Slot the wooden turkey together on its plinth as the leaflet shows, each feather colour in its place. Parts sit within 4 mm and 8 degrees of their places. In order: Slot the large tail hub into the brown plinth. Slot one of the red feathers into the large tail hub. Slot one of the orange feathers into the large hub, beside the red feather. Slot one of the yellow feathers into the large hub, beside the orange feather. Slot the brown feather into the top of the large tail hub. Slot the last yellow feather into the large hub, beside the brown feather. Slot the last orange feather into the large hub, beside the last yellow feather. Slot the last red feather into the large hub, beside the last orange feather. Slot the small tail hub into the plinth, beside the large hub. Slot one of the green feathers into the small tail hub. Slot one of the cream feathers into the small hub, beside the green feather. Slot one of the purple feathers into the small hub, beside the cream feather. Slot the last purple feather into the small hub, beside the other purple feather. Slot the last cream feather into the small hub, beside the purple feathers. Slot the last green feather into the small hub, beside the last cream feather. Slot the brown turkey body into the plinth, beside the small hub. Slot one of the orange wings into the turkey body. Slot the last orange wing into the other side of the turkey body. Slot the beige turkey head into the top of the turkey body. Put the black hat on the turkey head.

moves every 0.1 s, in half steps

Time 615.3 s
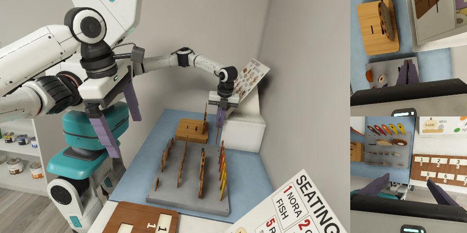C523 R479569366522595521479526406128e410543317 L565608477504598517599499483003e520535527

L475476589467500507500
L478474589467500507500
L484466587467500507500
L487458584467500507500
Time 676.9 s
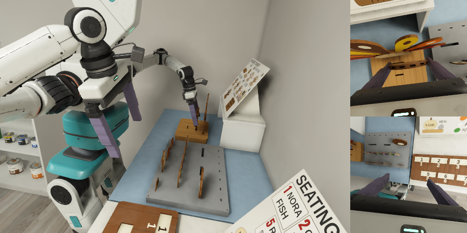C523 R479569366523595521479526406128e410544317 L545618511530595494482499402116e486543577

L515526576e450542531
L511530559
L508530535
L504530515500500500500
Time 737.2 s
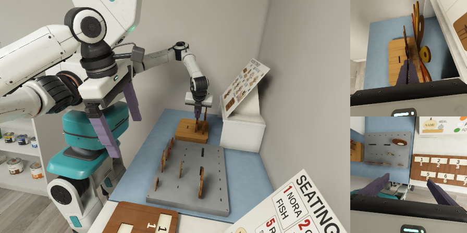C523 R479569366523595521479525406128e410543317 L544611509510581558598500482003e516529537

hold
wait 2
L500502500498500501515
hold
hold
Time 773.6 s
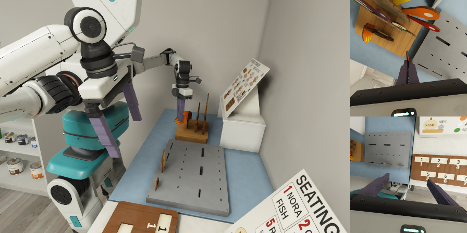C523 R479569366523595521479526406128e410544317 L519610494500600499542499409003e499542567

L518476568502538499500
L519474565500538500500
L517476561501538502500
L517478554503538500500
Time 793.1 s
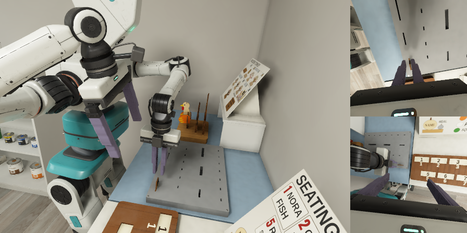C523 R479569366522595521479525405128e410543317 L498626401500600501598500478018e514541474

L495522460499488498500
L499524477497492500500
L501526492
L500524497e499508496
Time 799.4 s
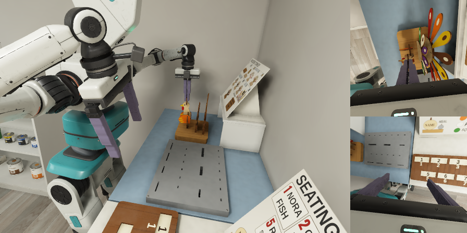C523 R479569366523595521479525406128e410543317 L529594525506600499598494481004e478546581

L500512500
L500508500
hold
hold
L514500498501498507500
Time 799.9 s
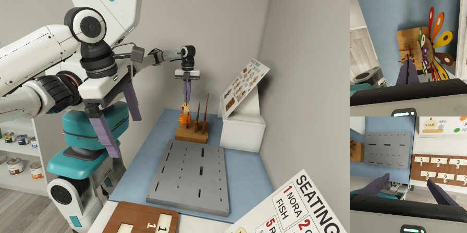C523 R479569366523595521479525406128e410543317 L529595525506600499598494481004e478546582

L524498498502498514500
L525498495502500514500
L520500496501502507500
L512500498501500502500
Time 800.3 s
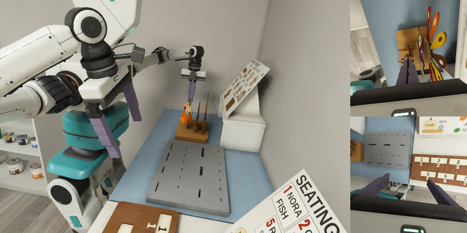C523 R479569366522595521479525406128e410543317 L534595524497600500598503482004e485543578

hold
L494502502500500497500
L487502503499500496500
L486500502499500496500
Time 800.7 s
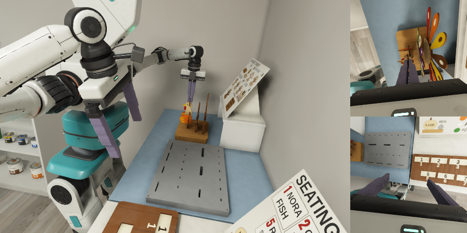C523 R479569366523595521479525406128e410543317 L533595524499600500598501482004e484543578

L490500501
L496500501
hold
hold
L500500500500500500526
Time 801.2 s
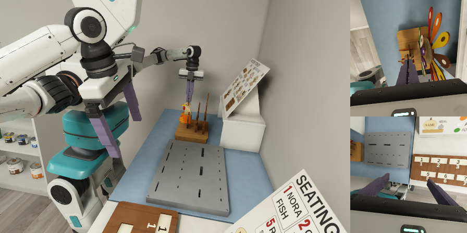C523 R479569366522595521479525406128e410543317 L531595524500600500598500482004e483544579

hold
hold
hold
L500496500
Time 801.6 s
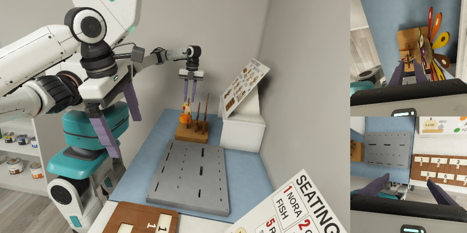C523 R479569366522595521479525406128e410543317 L531595524500600500598500482030e483544579

L500478500
L500456500
L500436500
L500426500
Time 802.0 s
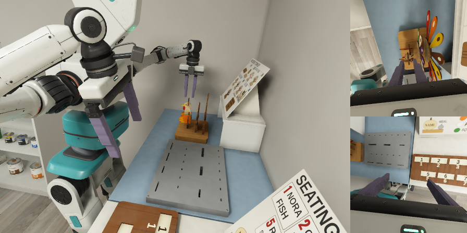C523 R479569366523595521479525406128e410543317 L531586524500600500598500482030e484542578

L500430500e509472489
L500442500e507470489
L500458500
L500472500
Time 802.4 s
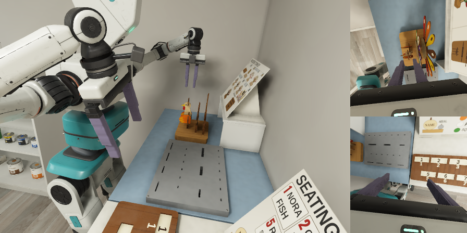C523 R479569366522595521479525406128e410544317 L531573524500600500598500482030e486536576

L500486500
hold
hold
hold
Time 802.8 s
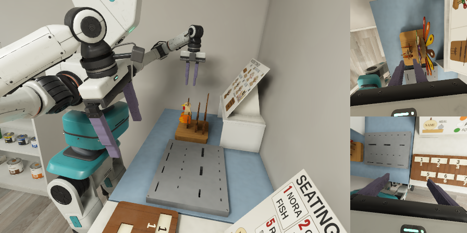C523 R479569366523595521479525406128e410544317 L531571524500600500598500482030e486535575

hold
hold
hold
hold
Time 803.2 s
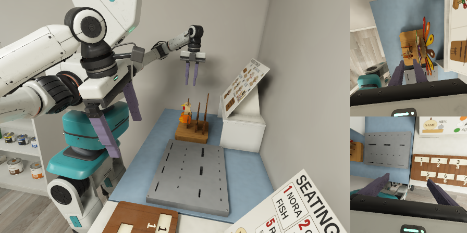C523 R479569366523595521479525406128e410544317 L531571524500600500598500482030e486535575

hold
hold
hold
hold
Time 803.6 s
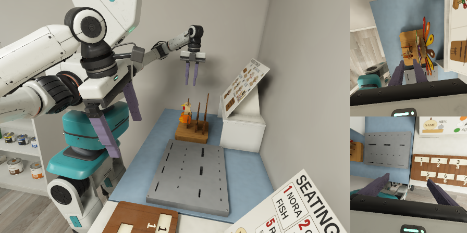C523 R479569366523595521479525406128e410544317 L531571524500600500598500482030e486535575

done
